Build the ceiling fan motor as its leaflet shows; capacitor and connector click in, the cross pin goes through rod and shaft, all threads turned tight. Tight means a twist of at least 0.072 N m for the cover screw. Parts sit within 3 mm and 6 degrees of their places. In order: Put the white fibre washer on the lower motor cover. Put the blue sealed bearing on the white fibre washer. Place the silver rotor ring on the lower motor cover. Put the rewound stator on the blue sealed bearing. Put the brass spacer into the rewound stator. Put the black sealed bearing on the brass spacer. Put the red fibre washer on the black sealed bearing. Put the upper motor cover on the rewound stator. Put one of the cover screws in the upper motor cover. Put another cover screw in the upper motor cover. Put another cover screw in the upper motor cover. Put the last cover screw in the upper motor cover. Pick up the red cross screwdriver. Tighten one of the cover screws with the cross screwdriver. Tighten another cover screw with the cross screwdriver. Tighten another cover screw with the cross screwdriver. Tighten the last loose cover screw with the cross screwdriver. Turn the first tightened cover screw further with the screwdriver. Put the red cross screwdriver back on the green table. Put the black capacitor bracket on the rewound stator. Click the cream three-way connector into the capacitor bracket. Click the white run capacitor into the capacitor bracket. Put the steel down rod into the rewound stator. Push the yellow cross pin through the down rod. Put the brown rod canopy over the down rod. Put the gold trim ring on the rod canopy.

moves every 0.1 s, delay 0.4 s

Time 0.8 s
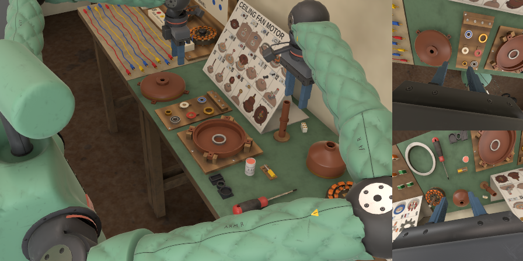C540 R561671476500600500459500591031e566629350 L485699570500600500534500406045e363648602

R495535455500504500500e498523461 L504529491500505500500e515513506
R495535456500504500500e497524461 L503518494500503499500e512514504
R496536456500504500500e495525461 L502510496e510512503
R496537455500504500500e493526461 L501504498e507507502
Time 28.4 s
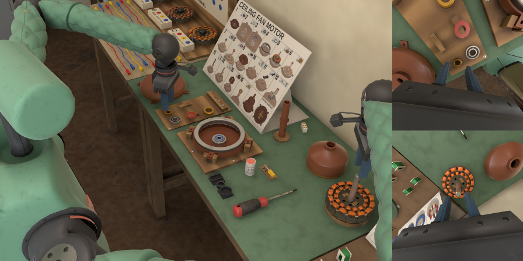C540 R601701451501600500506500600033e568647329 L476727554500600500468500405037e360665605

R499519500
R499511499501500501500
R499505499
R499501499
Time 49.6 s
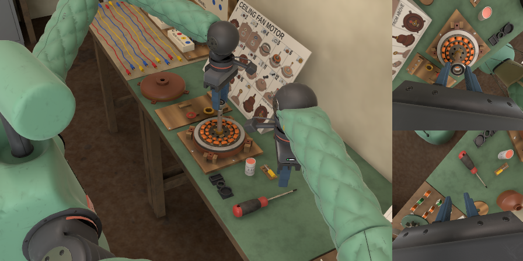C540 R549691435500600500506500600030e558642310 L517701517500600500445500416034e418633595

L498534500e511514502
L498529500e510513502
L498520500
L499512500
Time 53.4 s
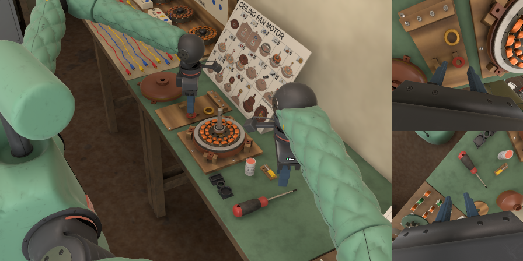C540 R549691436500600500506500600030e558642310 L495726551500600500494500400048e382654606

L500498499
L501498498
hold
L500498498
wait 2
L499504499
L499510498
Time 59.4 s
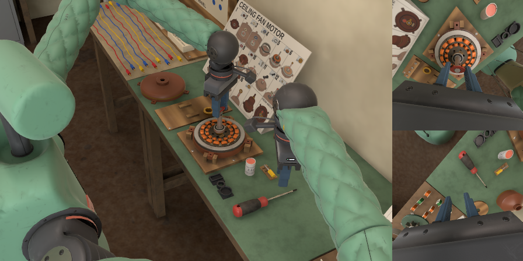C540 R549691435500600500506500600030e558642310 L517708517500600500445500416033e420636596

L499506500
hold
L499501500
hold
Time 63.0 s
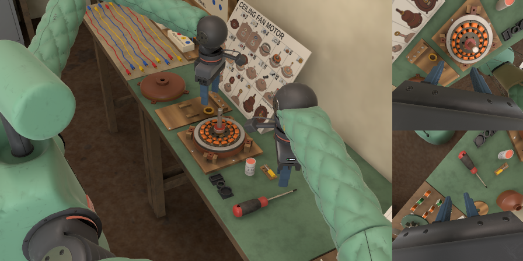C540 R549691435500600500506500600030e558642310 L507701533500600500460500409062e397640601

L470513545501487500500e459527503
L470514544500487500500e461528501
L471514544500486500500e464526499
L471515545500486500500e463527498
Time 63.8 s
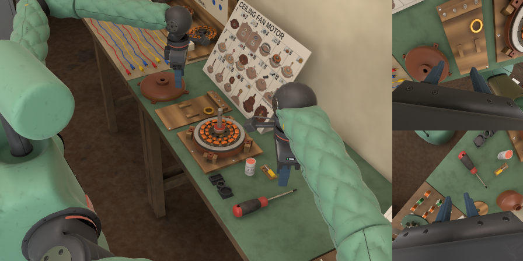C540 R549691436500600500506500600030e558642310 L483713572501600499498499400062e358663605

L486506521500494500500
L491503512501496500500
L495501505501498500500
L498499501
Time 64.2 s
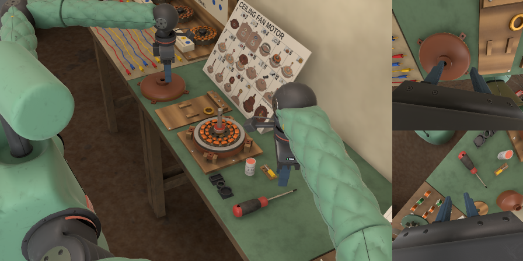C540 R549691436500600500506500600030e558642310 L472719589500600500515500401062e346673602

hold
hold
hold
hold
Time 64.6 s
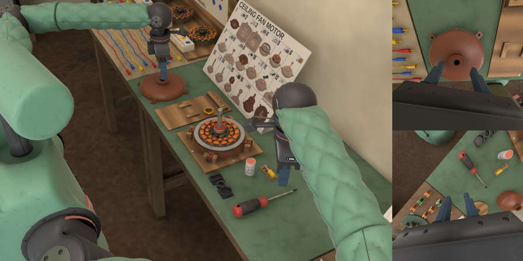C540 R549691436500600500506500600030e558642310 L469721593500600500520500402062e343675602

hold
hold
L501498498
hold
L500498498
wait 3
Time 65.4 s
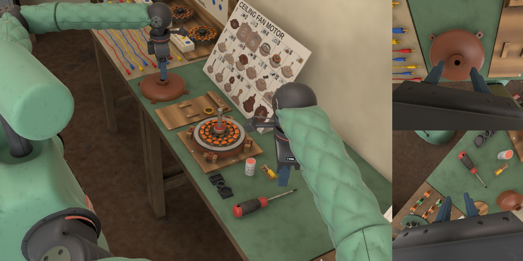C540 R549691436500600500506500600030e558642310 L469721593500600500520500402062e343675602

Le505493501
hold
Le504489500
hold
Le503487500
hold
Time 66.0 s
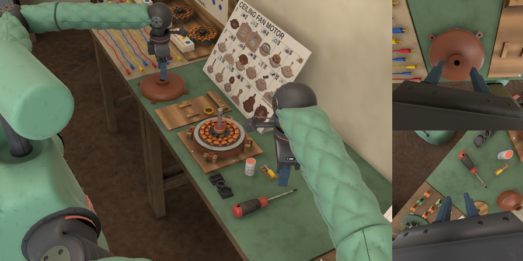C540 R549691436500600500506500600030e558642310 L469721593500600500520500402062e343674602

Le504486500
hold
Le505487500
Le505487500
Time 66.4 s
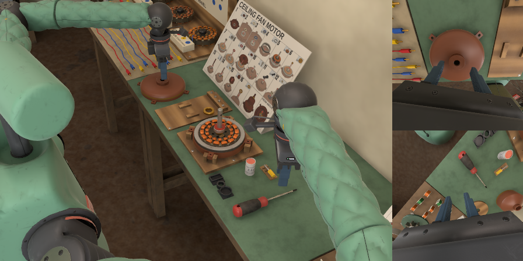C540 R549691436500600500506500600030e558642310 L469720593501600500520500402062e343671601

Le505483499
hold
Le506488500
hold
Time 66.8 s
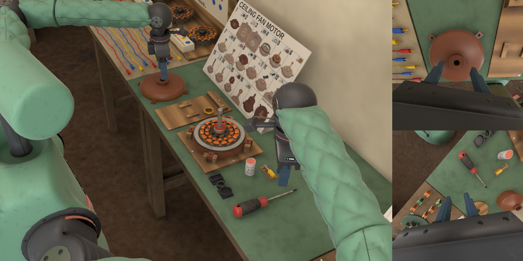C540 R549691436500600500506500600030e558642310 L469721593500600500520500402062e343667601

hold
hold
hold
L499504499
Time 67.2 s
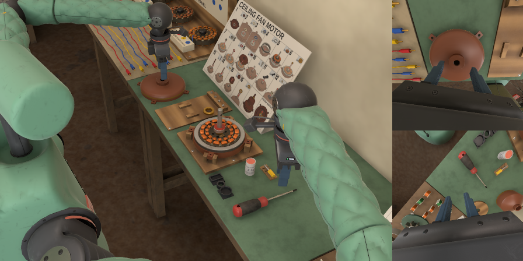C540 R549691436500600500506500600030e558642310 L469721593500600500520500402062e343664601

L498510499500499500500
L498515499e503506502
L499517499e505510503
L499514499e506509503
L499507499e505503502
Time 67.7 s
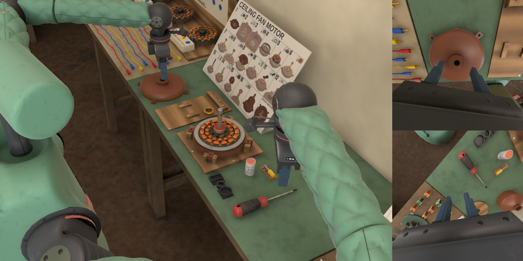C540 R549691436500600500506500600030e558642310 L469722593500600500520500402062e343665601

Le504498501
hold
L500498499
hold
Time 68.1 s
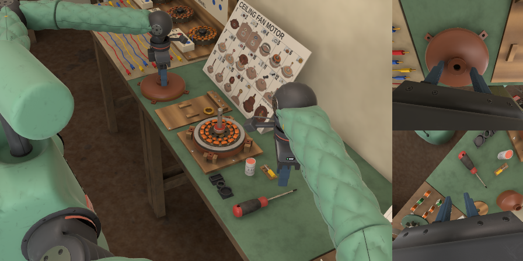C540 R549691436500600500506500600030e558642310 L469729594500600500521500402062e343670601

L499499499500500500460
L499498499500500500460
L499498499500500500460
L500498499500500500460
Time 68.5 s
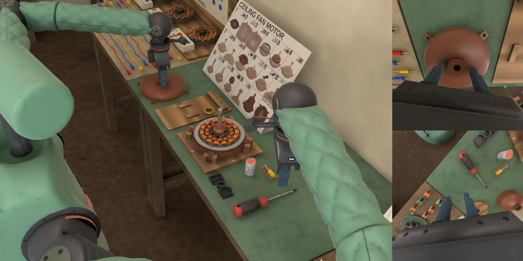C540 R549691436500600500506500600030e558642310 L469729593500600500521500402062e343670601

L500498499500500500490
L500498499500500500490
L500494498500500500490
L501488497e506499502
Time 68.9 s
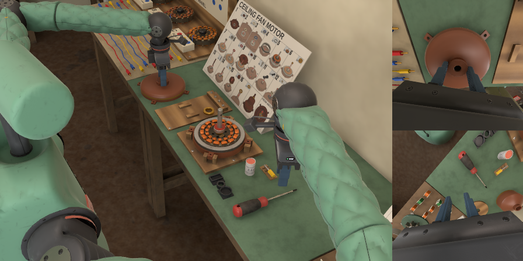C540 R549691436500600500506500600030e558642310 L469729594500600500521500402045e342670601

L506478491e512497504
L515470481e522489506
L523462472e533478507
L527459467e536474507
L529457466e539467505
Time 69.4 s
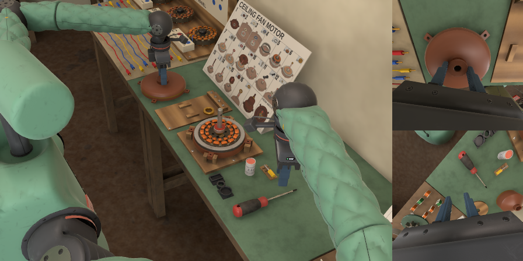C540 R549691436500600500506500600030e558642310 L470726592500600499521499402045e344671602

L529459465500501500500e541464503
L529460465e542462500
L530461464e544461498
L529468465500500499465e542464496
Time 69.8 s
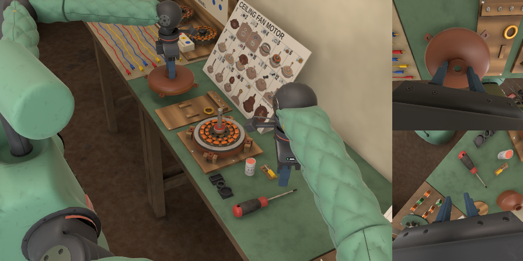C540 R549691436500600500506500600030e558642310 L480711580500600500521500402045e356661604

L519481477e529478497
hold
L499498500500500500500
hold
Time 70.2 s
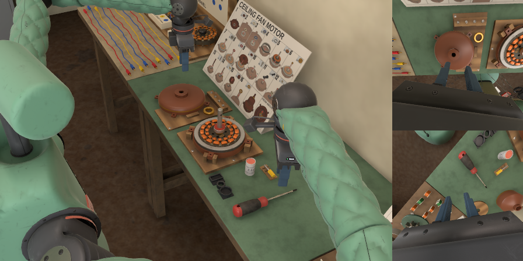C540 R549691436500600500506500600030e558642310 L492696566500600500520500402035e372646603

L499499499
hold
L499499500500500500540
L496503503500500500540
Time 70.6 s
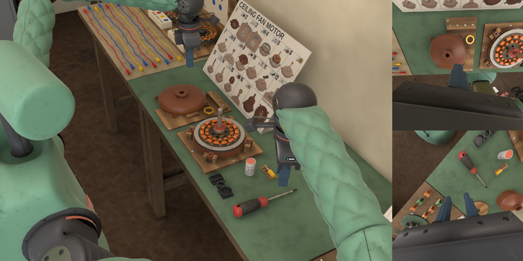C540 R549691436500600500506500600030e558642310 L494694564500600500520500402000e374644602

L492511506500500500540
L489524509500500500540
L489535511499500500522
L489541511e491519504
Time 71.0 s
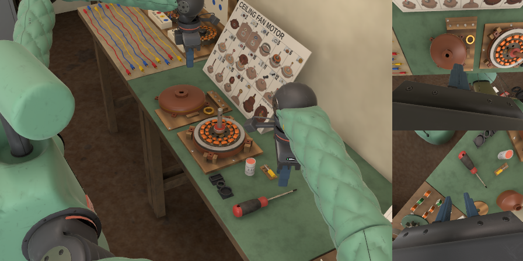C540 R549691436500600500506500600030e558642310 L494695564500600500520500402021e373645603

L489539510e491517503
L491529508500499499500e494514502
L494520505e496510502
L496511502
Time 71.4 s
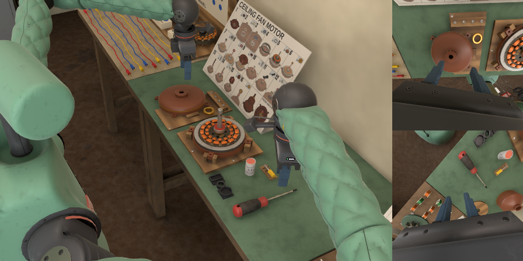C540 R549691436500600500506500600030e558642310 L490709569500600499520499402062e368653604

L498505500
L499501500
hold
hold
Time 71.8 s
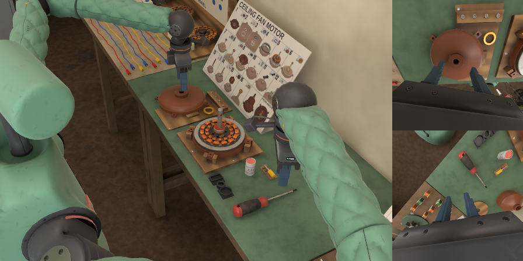C540 R549691436500600500506500600030e558642310 L487719572501600498520498402062e364658605

hold
hold
L499504499499501500500
L499510499498501500500e505507502
L499516499497501500500e505513503
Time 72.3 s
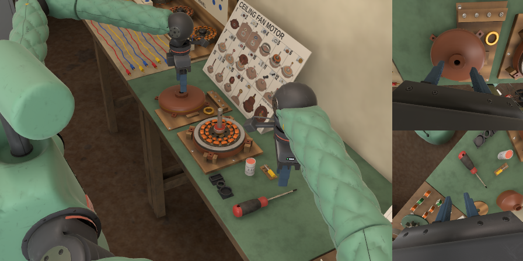C540 R549691436500600500506500600030e558642310 L487719572501600498520498402062e364658605

L499518499497501501500e504513504
L499513499e504507503
L499507499499501500500e505502501
L499502499
hold
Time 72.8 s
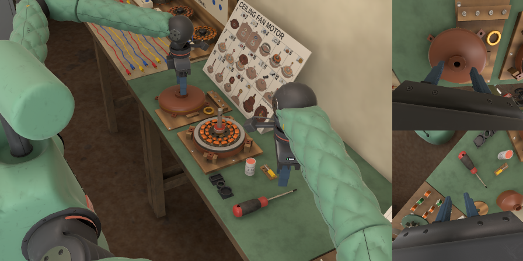C540 R549691436500600500506500600030e558642310 L487724572500600495519495402062e364662606

hold
L500498499500500500460
L500498499500500500460
L500498498500500500460
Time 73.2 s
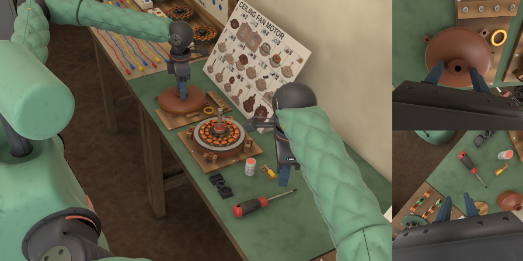C540 R549691436500600500506500600030e558642310 L486728572500600494518494402062e364663606

L500498498500500500460
L500498499500500500490
L499498499500500500490
L499495499500500500490
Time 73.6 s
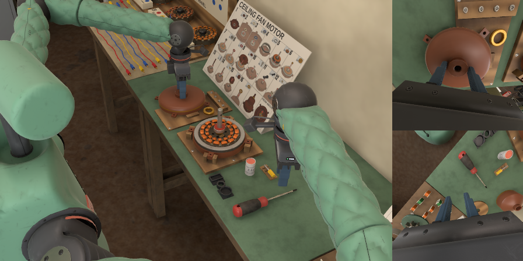C540 R549691436500600500506500600030e558642310 L486728572500600494518494402045e364663606

L499490499
L503480496
L507468492501500500500
L513458487502501500500
L517453482502502499500e526472498
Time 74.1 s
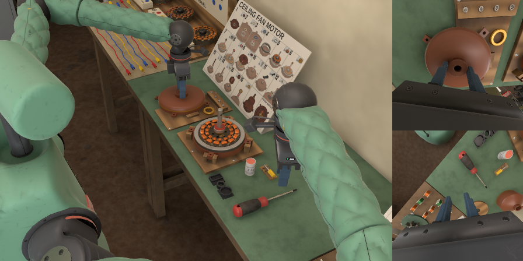C540 R549691436500600500506500600030e558642310 L486727572500600493518494402045e364663606

L520451479503502500500
L521451479503502500500
L522455478502502500500
L522460478502502499500e533472494
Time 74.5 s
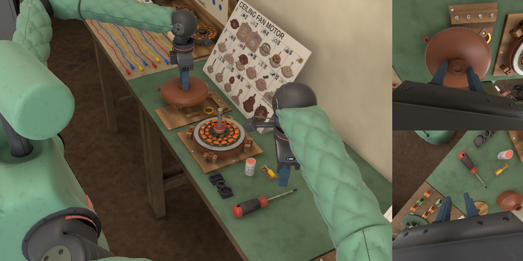C540 R549691436500600500506500600030e558642310 L491713568500600495517495402045e370656605

L520468480502502500500e532473493
L516479483
L512489487501501500500
L507495491
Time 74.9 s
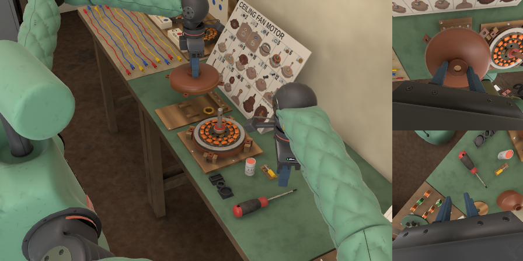C540 R549691436500600500506500600030e558642310 L500695559500600499514499401045e381645603

L503497496
L500497498
hold
hold
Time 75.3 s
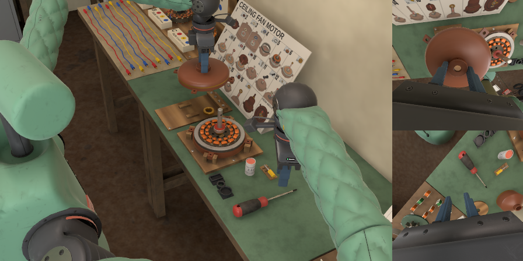C540 R549691436500600500506500600030e558642310 L505690554500600500512500401045e388639601

hold
hold
hold
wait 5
L501498494
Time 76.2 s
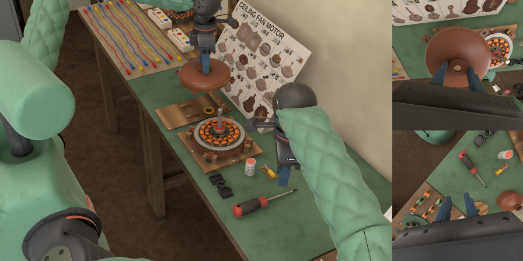C540 R549691436500600500506500600030e558642310 L506690554500600500512500401045e389639601

L503498486
L507497473e523489495
L511496463500500501500e531483492
L514496453e540480489
L516497449500500501500e544482488
L516498448500500501500e546482486
L515499451500500501500e545483484
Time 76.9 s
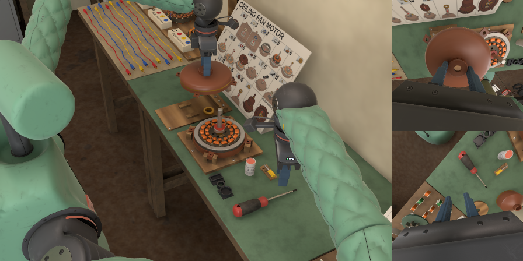C540 R549691436500600500506500600030e558642310 L508690547500600500513500401045e395635600

L511505460e538489487
L507512472e530498492
L503520486e520506498
L500525496e514510501
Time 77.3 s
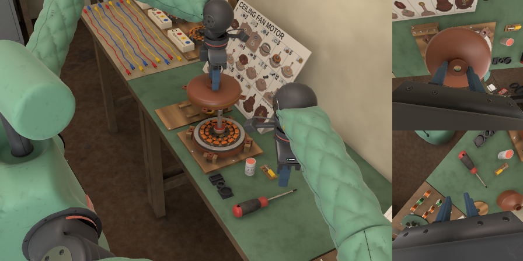C540 R549691435500600500506500600030e558642310 L514690527497600500513501401045e411627594

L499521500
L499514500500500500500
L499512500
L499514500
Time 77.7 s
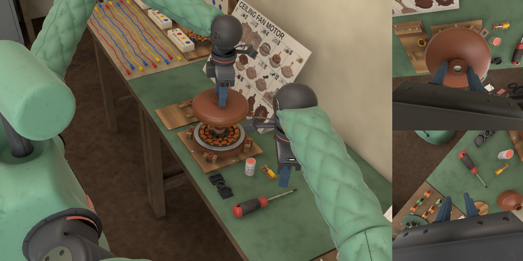C540 R549691435500600500506500600030e558642310 L517697516497600500513501401045e419627592

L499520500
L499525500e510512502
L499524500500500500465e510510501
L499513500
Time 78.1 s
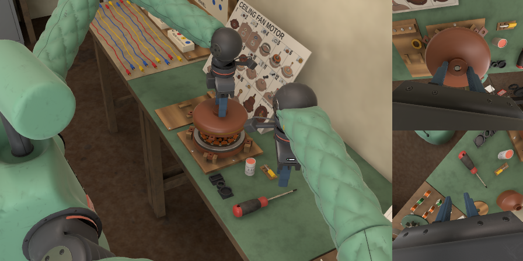C540 R549691435500600500506500600030e558642310 L517704517497600500513501401045e421630593

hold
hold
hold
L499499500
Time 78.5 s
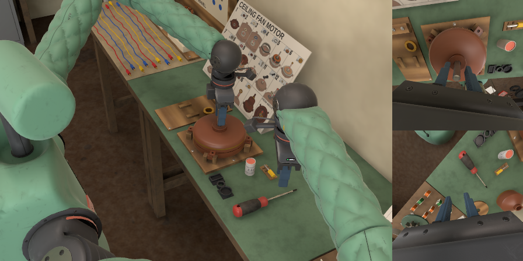C540 R549691435500600500506500600030e558642310 L517714517497600500513501401035e423633594

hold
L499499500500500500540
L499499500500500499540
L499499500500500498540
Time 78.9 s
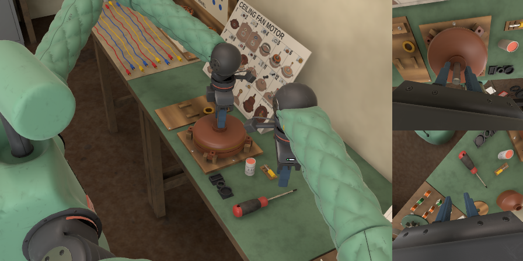C540 R549691435500600500506500600030e558642310 L517714517497600500513501401021e422633594

L498499500500500498531
L498499500500500498500
hold
hold
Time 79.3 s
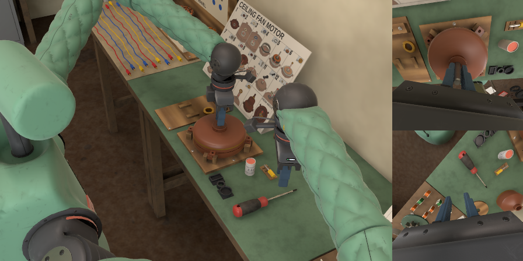C540 R549691435500600500506500600030e558642310 L517714517498600500513501401038e422633594

L499502500
L499507500
L499510500
L499508500
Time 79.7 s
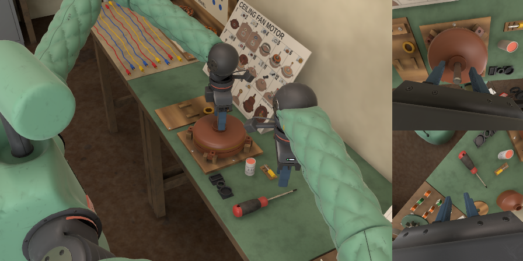C540 R549691435500600500506500600030e558642310 L517714517500600500513500401058e421634595

L499504500
hold
hold
L499499500500500499460
